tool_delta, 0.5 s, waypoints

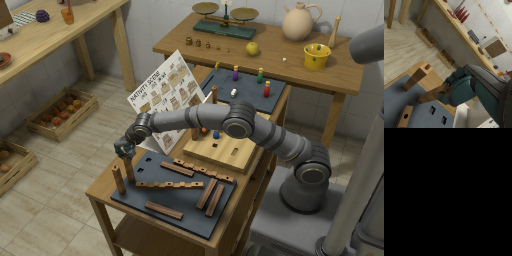R -285 893 845, 0 100 1, -89 0 46, 18, tips 13 22 104, 18 52 105, 3 53 105. Base. Camera 1052, -3 67 74, 100 5 0

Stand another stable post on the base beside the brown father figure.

R480491361500500500485t500503499i500497499m500500500 B500500500
